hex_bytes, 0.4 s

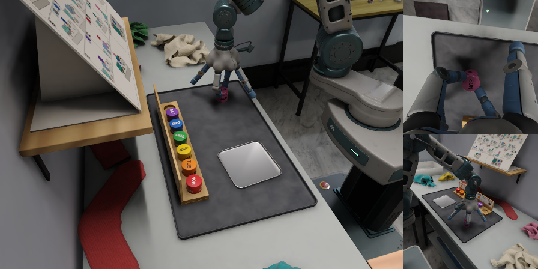R 65 598 863, 0 100 0, -40 0 -92, 32, tips 0 -25 157, 109 0 150, 0 26 158, -109 0 150. Base. Camera 650, -1 69 73, 100 1 0

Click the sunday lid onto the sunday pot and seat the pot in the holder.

7FC8048D8800800800E4A800800800800800800800800800800800800800800800
